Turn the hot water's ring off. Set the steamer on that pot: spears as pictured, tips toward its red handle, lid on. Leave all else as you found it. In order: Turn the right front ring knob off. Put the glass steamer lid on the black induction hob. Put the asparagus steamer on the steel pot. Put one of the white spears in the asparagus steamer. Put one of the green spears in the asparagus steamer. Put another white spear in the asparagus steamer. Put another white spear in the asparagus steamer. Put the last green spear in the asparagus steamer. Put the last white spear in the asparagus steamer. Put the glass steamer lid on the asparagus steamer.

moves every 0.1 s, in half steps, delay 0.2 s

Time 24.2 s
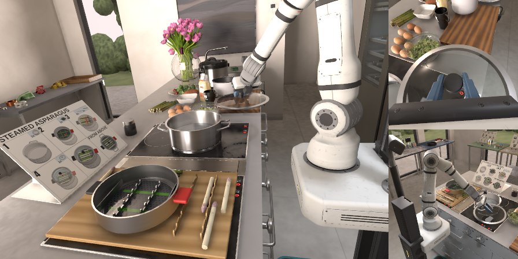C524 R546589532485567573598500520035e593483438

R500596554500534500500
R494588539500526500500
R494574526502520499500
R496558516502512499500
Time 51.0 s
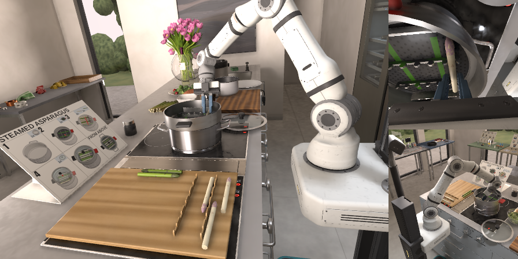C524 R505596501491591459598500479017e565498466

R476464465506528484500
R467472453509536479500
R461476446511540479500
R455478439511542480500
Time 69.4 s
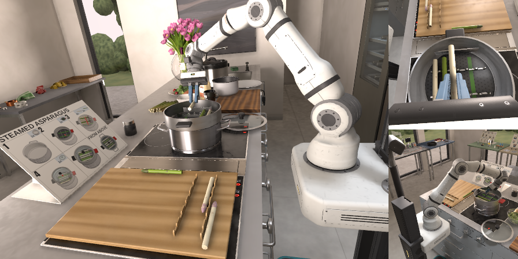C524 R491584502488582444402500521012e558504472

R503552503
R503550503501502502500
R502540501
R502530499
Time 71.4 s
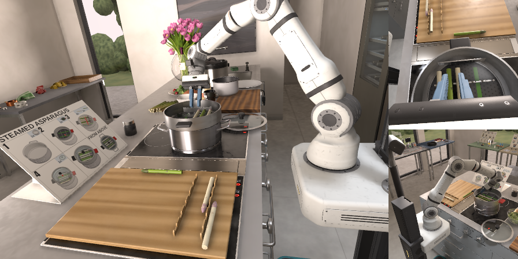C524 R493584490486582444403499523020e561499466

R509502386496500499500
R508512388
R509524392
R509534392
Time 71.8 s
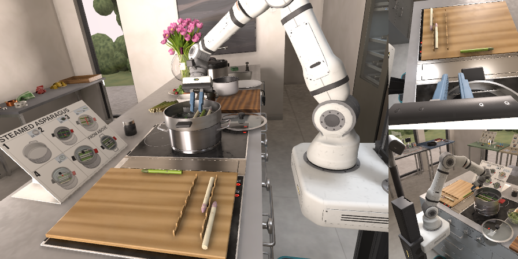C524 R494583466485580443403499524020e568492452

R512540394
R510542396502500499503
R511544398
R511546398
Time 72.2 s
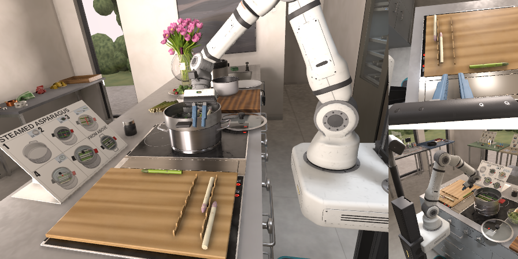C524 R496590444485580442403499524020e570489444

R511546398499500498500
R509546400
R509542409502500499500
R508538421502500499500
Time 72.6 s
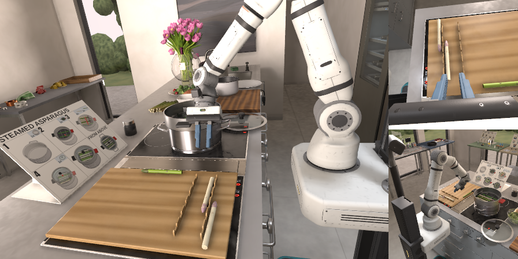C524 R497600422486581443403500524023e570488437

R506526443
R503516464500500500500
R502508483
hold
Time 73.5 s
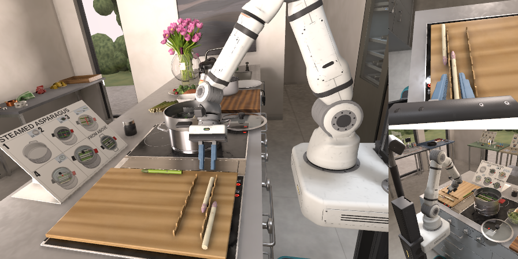C524 R499608406486582444403500524023e566489431

R494530477
R492542469500500500497
R491546467
R492542471500498500500
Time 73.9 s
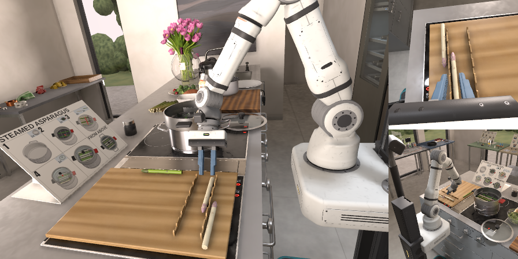C524 R498612403486582444403500523023e563490430

R495534481
R497528488
R499522496
R500518500
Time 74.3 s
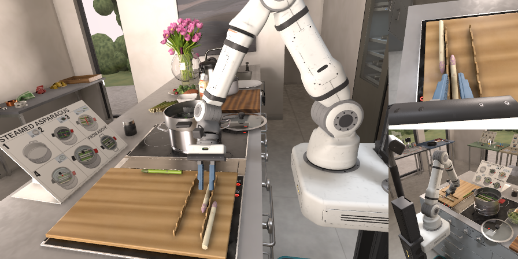C524 R496620398487582444403500523020e555494428

R496510501
R492504502
R488500503
R486498504
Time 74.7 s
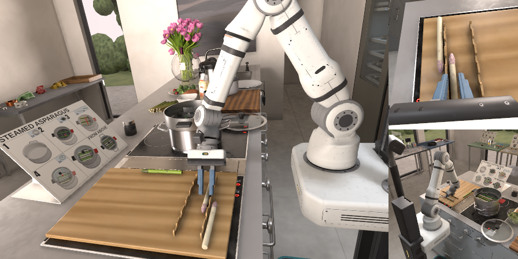C524 R496624398487582444403500523020e551496428

R488498503
R491500504
R496504507
R503508512
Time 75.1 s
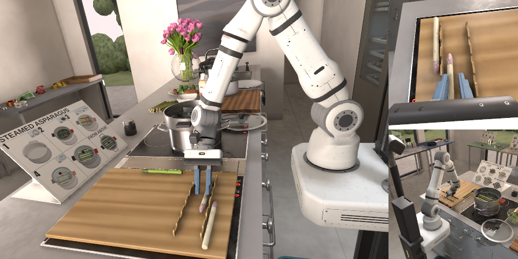C524 R493623398487582444403500523020e550497428

R508510514
R508508514500500500496
R504506509
R501504504500500500496
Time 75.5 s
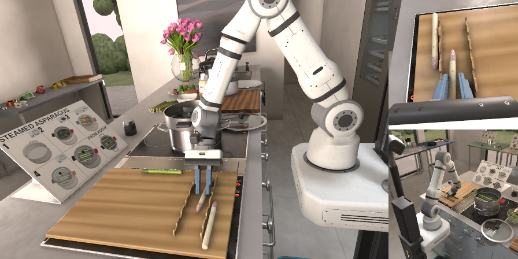C524 R494625401487582444403500523020e549497430

R500502500500500500496
R500500500500500500496
hold
R500500500500500500497
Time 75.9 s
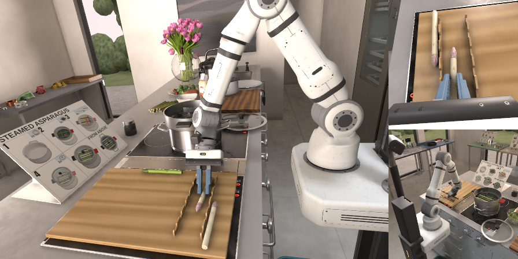C524 R494626402487582444403500523013e548498430

R500500500500500500497
R500500500500500500497
R500500500500500500497
R500500500500500500497
R500500500500500500497
R500498500500500500497
R500488500500500500497
R500474500
R501462502500496500497
R502456506500490500500
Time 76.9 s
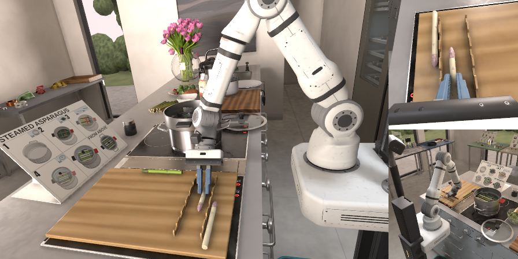C524 R494625402487582444403500523012e549497430

R502460516500476500500
R505464526500460500500
R507468533500448500500
R508470539500444500500
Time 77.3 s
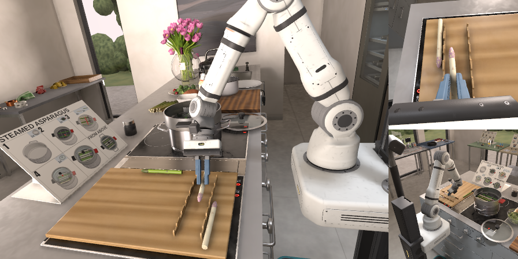C524 R495617403491582443401500515012e554494431

R509470543500442500500
R508470546500442500500
R506470546500442500500
R504470548500440500500
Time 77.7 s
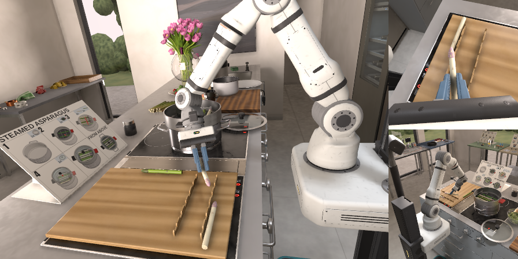C524 R496611410510582444402500482012e552496434

R504468555499440498500
R503466559499442498500
R503462565500442500500
R503460567500442500500
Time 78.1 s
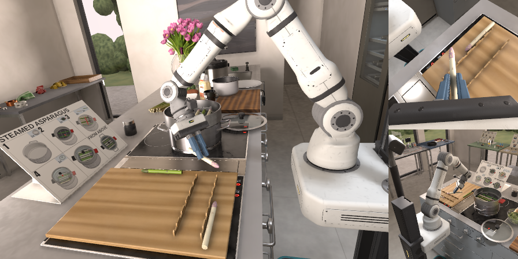C524 R497604421535582455421500438012e548498435

R502460572500442500500
R498462573500442500500
R497462575500442500500
R497462575500440500500
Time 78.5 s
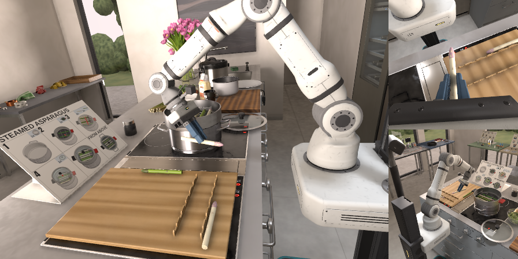C524 R498597433549582470448500415012e546499436

R495464576500440500500
R493468574500440500500
R491472575502442499500
R489476577502442499500
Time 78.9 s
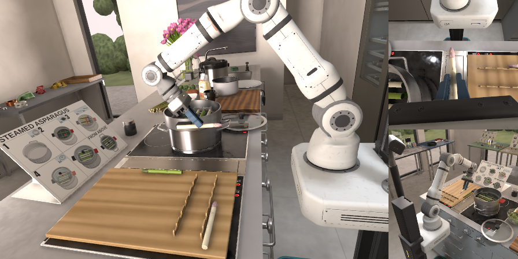C524 R497588451557582496493500400012e546500437

R488480580500440500500
R488484580500440500500
R485490578501440502500
R483496579501442502500
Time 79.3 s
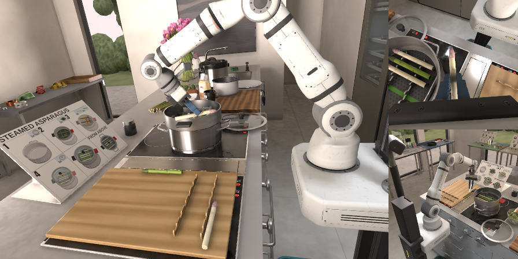C524 R495583467554582519534500406012e547499438

R482500581501442502500
R480504582500440500500
R479506580500440500500
R479508578501442502500
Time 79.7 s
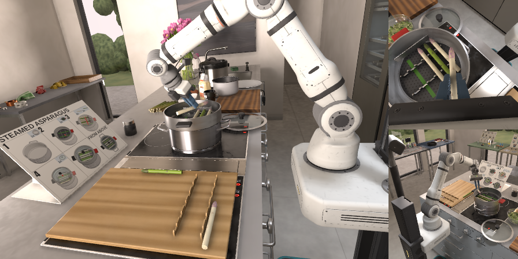C524 R492581484542582540569500427012e550497439

R480508573499446502500
R481510563499452502500
R485508545501464502500
R491506527501476502500
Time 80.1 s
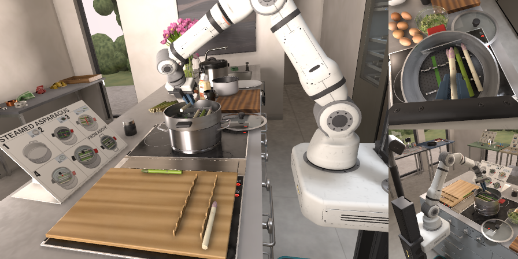C524 R488582500523582553592500461012e554495442

R497502511
hold
hold
hold
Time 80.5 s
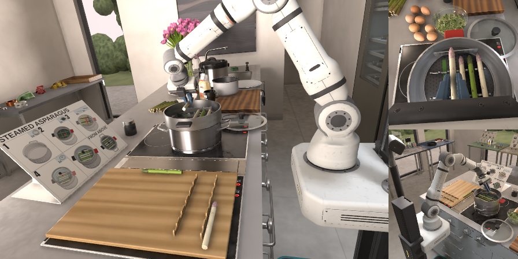C524 R486583507513582556598500478012e556495444

R500500500
R500506500
R498516501
R498532499
R497548497
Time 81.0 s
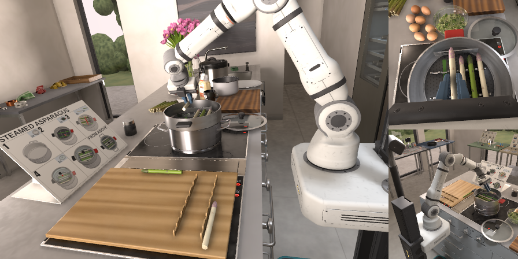C524 R486584507512582556598500478012e556495444

R497552497
R497546497500498500500
R499536498
R502528499
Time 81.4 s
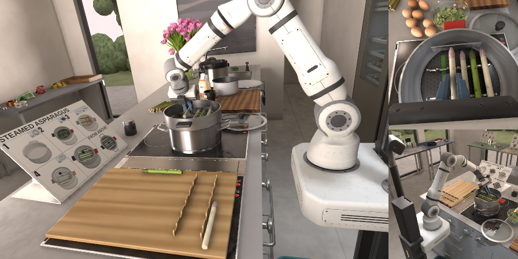C524 R486592507512582556598500478012e553497445

R500518500500500500505
hold
hold
R500504500
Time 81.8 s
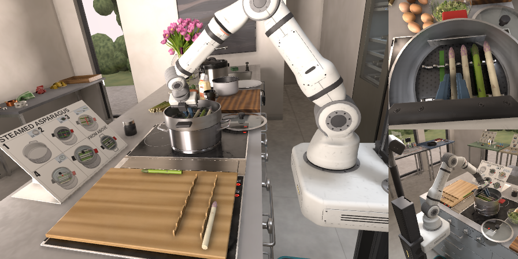C524 R485598506512582556598500479012e550499446

hold
hold
hold
R502488499
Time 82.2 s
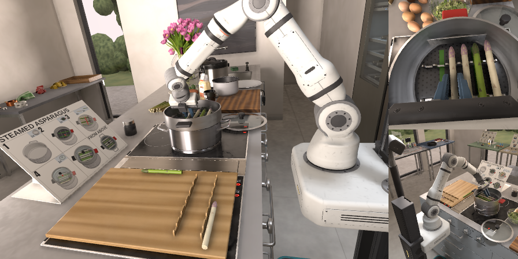C524 R485599506512582556598500479017e550499446

R502474499
R499458498501502502500
R497450495499504504500
R493452481495516514500
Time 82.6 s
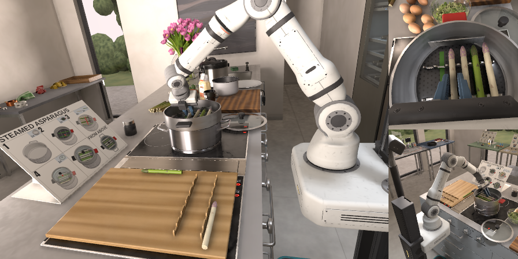C524 R486596506512582556598500479017e551498445

R490462463490528523503
R485470450488536532500
R481472443486540535500
R478476438484542535500
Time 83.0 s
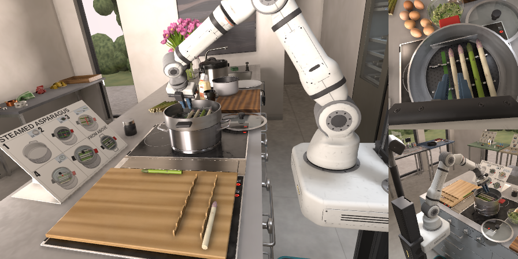C524 R484587501509585551593511465017e555495443

R474480430482542534500
R470486425482542534500
R468492417479542532503
R468502415479542530500
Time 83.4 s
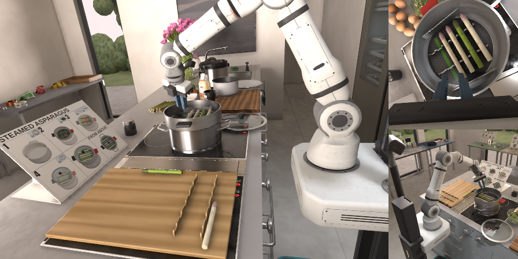C524 R479582488500592540574527438020e560492440

R466512416477544529500
R464526416476544525500
R464536418475544521500
R466546418474546519500
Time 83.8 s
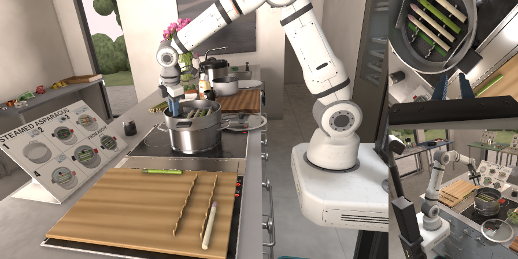C524 R473583473491595529548529417023e561491436

R469554419473548517500
R470562423475548517500
R471566429477546514500
R478560440481540513500
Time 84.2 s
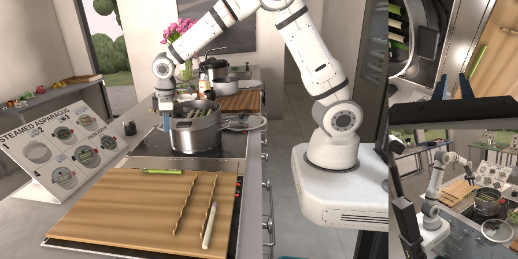C524 R465592456485598516514518403023e556493433

R481548451485534512500
R488534468488524509500
R493522479491514506500
R497512490497506503500
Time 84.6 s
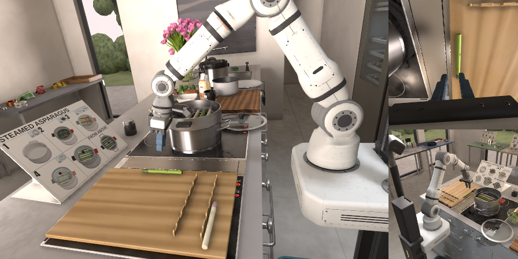C524 R459605442478597507481503402023e550497431

R499504496
hold
hold
R499512502
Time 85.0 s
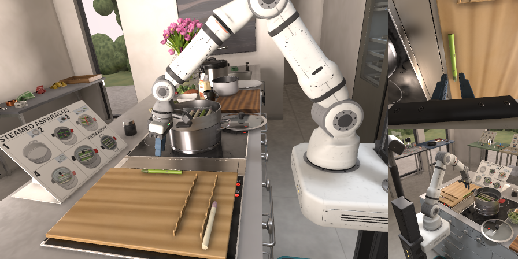C524 R459607440476597506477500403023e549497430

R496526501
R490550503
R488564503
R490566503
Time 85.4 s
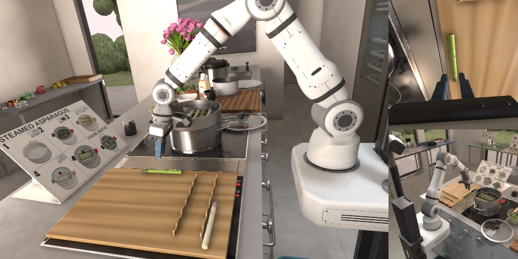C524 R458609440476597506477500403023e547498431

R492554502
R496542501
R498530501500500500496
R500518500
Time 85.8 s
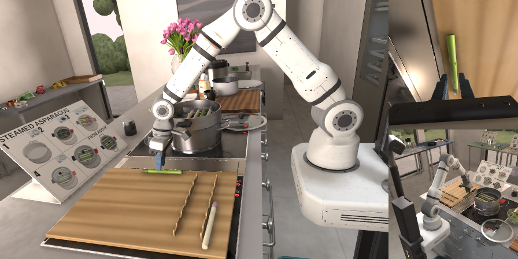C524 R456623441476597506477500403023e539504431

R500506500
R502502499500500500496
hold
R500500500500500500496
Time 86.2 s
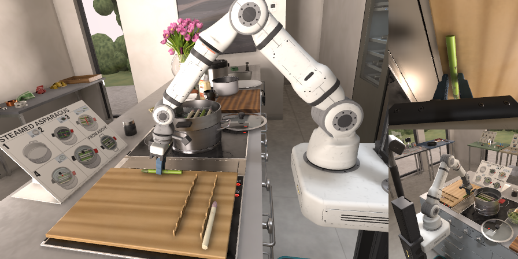C524 R456626441477597506477500403015e537506432

hold
R500498500500500500497
hold
R500500500500500500497
R500500500500500500497
R500500500500500500497
R500496500500500500497
R500486500500500500497
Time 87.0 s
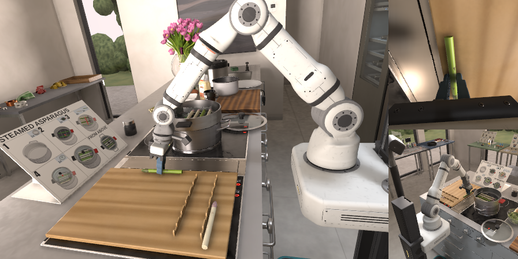C524 R456627441477597506477500403012e537506431

R500474500500500500497
R501458504500504500497
R502446508500508500497
R504438524500520500500
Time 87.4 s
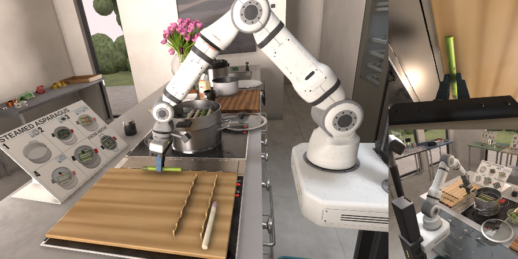C524 R456623441477597506477500403012e538505431

R506432540500534500500
R509426558500546500500
R509418568500552500500
R511414574500552500500
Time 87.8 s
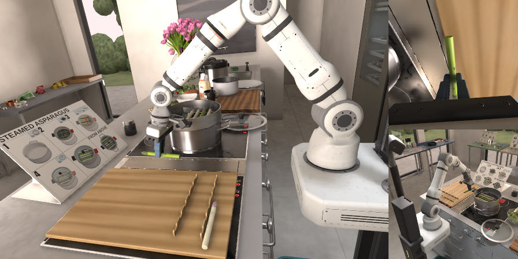C524 R457610447478597509460500408012e544500432

R516418578502550499500
R519424582502550499500
R523430587502552499500
R528444590500554500500
